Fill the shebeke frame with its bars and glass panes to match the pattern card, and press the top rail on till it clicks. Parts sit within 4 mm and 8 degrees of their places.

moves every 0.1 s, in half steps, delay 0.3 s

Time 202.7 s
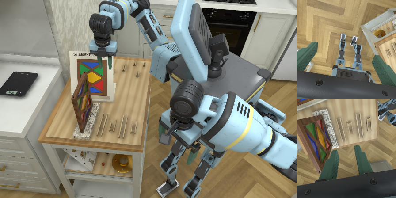C545 R456665463499600499600501492032e490620533 L526652347500600500435500576110e595622323

hold
hold
hold
hold
hold
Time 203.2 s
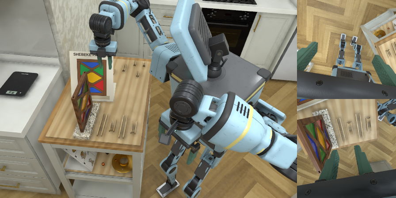C545 R456665463499600499600501492032e491619533 L526652347500600500435500576110e595622323

hold
hold
hold
hold
hold
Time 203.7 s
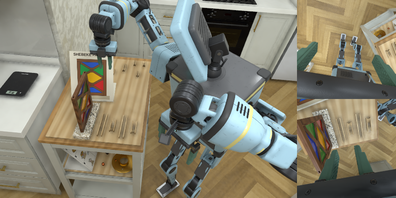C545 R456665463499600499600501492032e491619533 L526652347500600500435500576110e595622323

hold
hold
hold
hold
hold
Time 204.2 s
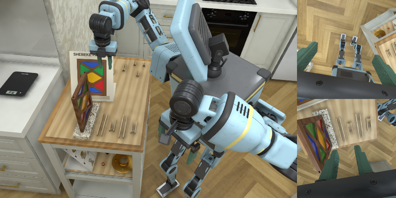C545 R456665463499600499600501492032e491619533 L526652347500600500435500576110e595622323

done
